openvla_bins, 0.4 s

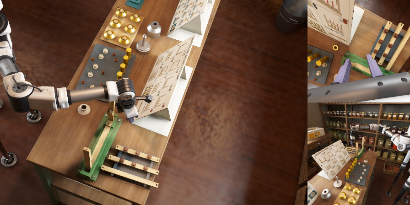R -100 52 1571, 1 45 89, 32 84 -43, 42. Base. Camera 2404, 12 -48 -87

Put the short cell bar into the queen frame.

160 205 147 119 172 198 96 128 128 128
